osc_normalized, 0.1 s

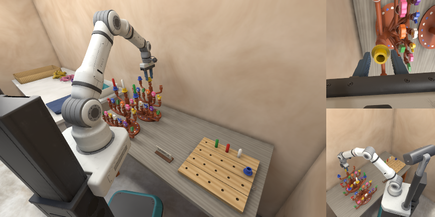R 675 -88 284, 1 -1 -100, -89 46 -1, 41. Base. Camera -350 -426 667, 82 20 -53, 19 -98 -8

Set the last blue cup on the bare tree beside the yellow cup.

[-0.001, -0.002, 0.036, 0.000, 0.000, 0.000, 0.25, 0.000, 0.000, 0.000]
